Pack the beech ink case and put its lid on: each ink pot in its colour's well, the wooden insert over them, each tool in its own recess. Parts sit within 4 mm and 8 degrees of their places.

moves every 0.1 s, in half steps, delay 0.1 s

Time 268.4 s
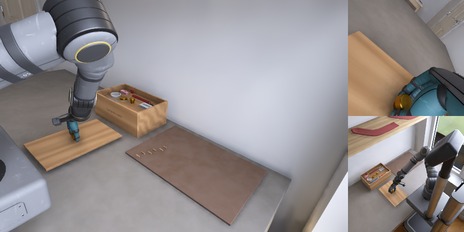C527 R421607411500600500439500579017t512523605i518553606m503551606e464508340

R502494500i499485494
R502472500
R502442500
R500408500e505482442
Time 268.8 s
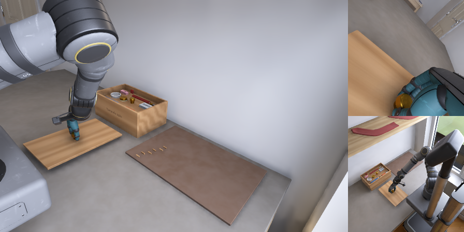C527 R421607411500600500439500579013t512525605i518552606m504548604e464508339

R502386500
R509376509
R518376520
R528390535500506500500
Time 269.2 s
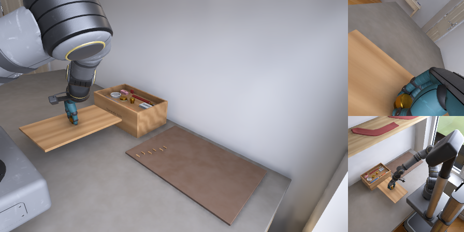C527 R422589412501600500439500579013t512525605i518552606m504548604e465505330

R535410546500516500500
R537436549502528500500
R533456546502538500500t504520493
R529470542502546500500
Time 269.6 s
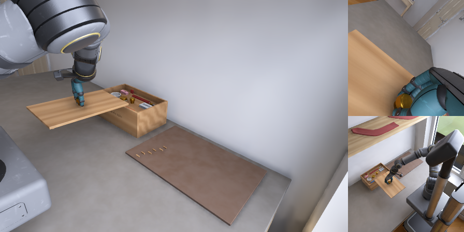C527 R427575419501600500446500584012t511525605i518552606m504548604e463502327

R528476537502548498500
R530480538502550498500
R533482542502550498500
R537484547504550498500
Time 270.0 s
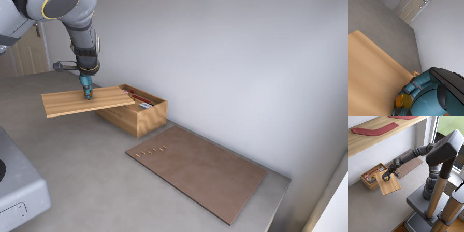C527 R432572425501600501470500595012t512525604i518552606m504548604e455492330

R538484551504550498500
R542484555504550498500
R544486557504550498500e435474555
R545486560504550498500e441484556
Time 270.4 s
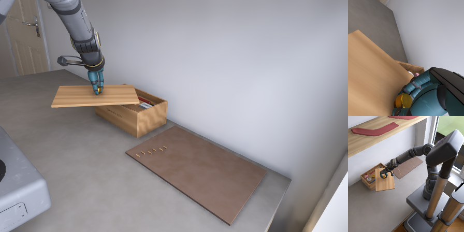C527 R437571432502600501493499600012t512526604i518552606m504548604e445484338

R545488560502550498500e447492556
R546488558502550498500e453498557
R544488555502552496500e459506556
R542490551504552496500e466510552
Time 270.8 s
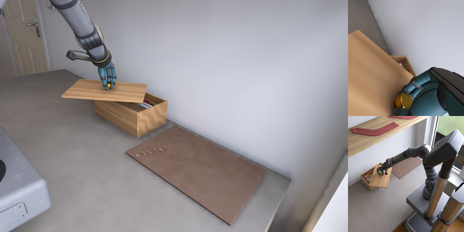C527 R445569442503600502524498597012t512526604i518552606m504548604e437482347

R539492549504552496500e470516551
R535494544504550496500
R532496540502550496500
R528498535502550498500t504520493m500497499
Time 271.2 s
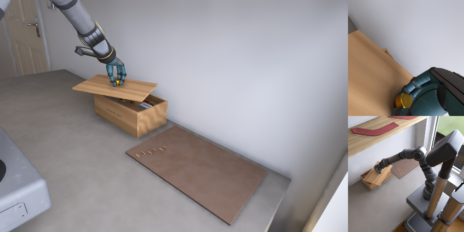C527 R451568450504600503550496587012t512526604i518552606m504548604e432484355

R526500533502550498500
R526502533502546498500
R528504534500542498500
R536510540500528498500
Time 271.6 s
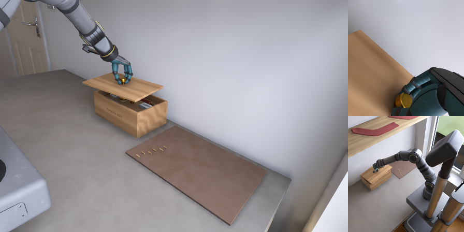C527 R455568455506600502571494571012t513526604i518553606m504548605e430489362

R539518547500516498500
R533532542
R525542531
R514534516
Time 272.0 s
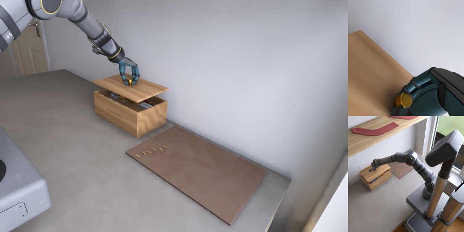C527 R460572462506600501577494563012t513526604i518553606m504548605e431496369

hold
R504506500
hold
hold
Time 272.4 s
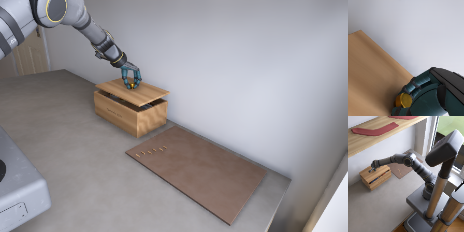C527 R462576464507600502577494563012t513526604i518553606m504548605e431500372

hold
R500506496
R501516494500498498500
R499522492500498496500
R499522492
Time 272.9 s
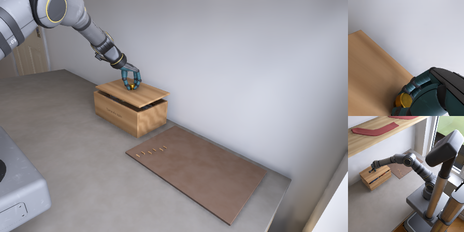C527 R462577464507600502577493564012t513526604i518553606m504548605e431500372

R495516493
R491508495
R488504497
R488500497
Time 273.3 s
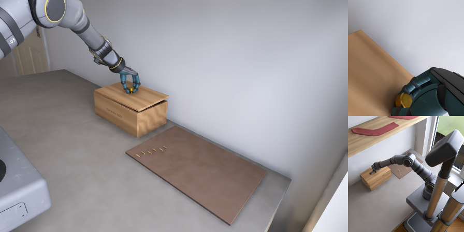C527 R461580463509600502576492564012t513526604i518553606m504548605e430501373

R492502497500500504500
R498504498497498508500
R502508500497498510500
R504508500497500510500
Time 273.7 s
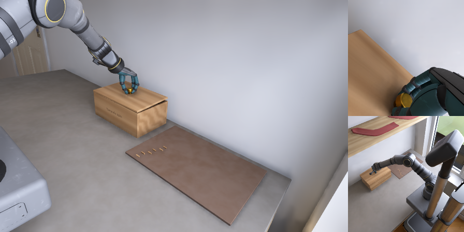C527 R459581462507600501576494564012t513526604i518553606m504548605e430501373

R504506500
hold
R502500498
hold
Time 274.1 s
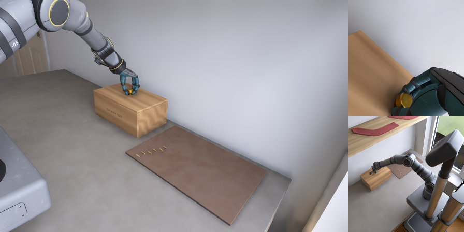C527 R460582463503600500577498564012t513526604i518553606m504548605e432502373

hold
R502502498t502514495i499488496m500499499
Rt501505499i500496499m500499500
Rt500499500i500501500m500501500
Rt500498500i500501500m500502500
Rt500498500i500502500m500503500
Rt500497500i500502500m500503500
Rt500494500i500506499m500507500
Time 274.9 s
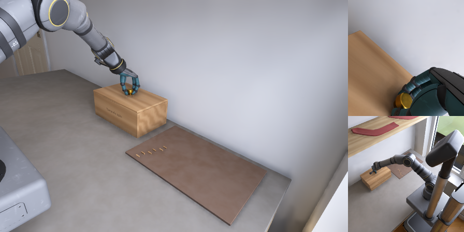C527 R460582463503600500577498564015t513524604i519555606m504550605e432502373

Rt500487500i499512499m500513500
Rt499482500i499514499m500515501
Rt499482500i499508500
Rt499485499
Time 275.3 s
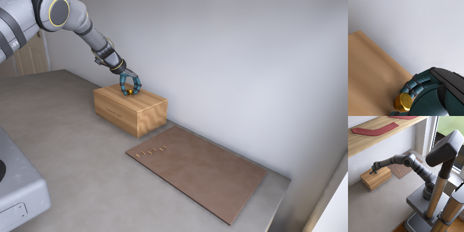C527 R460582463503600500577498564035t513516604i518565605m504562605e432502373

hold
Ri500499500
Rt500499500
R500494500t500505501
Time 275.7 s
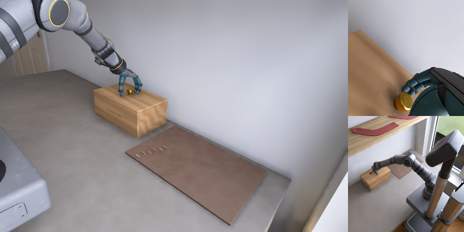C527 R460582463503600500577498564053t512502603i518568605m504567605e432502373

R500470500t500506501
R500440498t500507501
R499410490t501506500
R495394477t501506500i500496500m500498499
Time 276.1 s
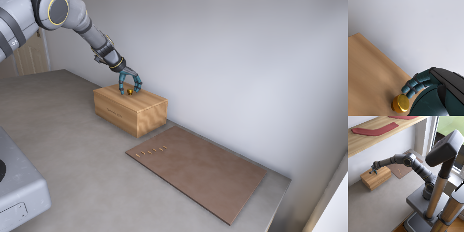C527 R460579463503600500577498564048t512507604i518568605m504567606e432501372

R485390456t501512499i500491499m500496499e495430441
R475394437t500501500i500501500m500501500
R472406428
R474424432
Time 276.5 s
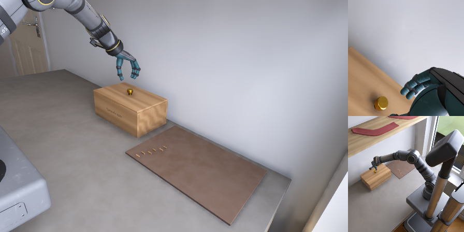C527 R458563457503600501577497564035t513516604i518562605m504565605e431491364

R483450452
hold
hold
hold
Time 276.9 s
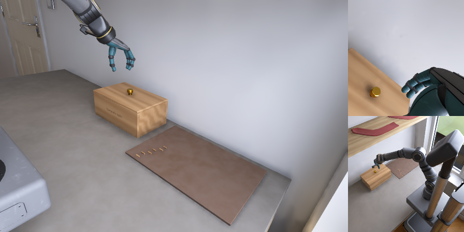C527 R454553449503600501576497564044t513512604i518568605m504568605e427482355

hold
hold
hold
hold
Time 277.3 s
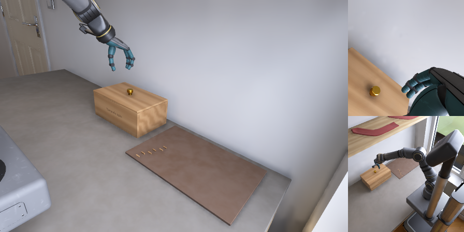C527 R454553449503600500577498564044t513512604i518568605m504568605e427482355

hold
hold
hold
hold
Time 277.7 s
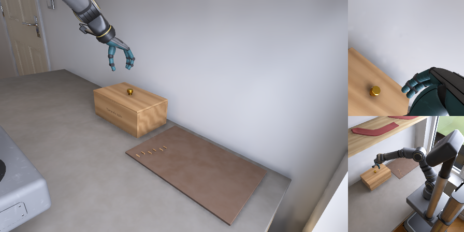C527 R454553449503600500577498564044t513512604i518568605m504568605e427482355

done
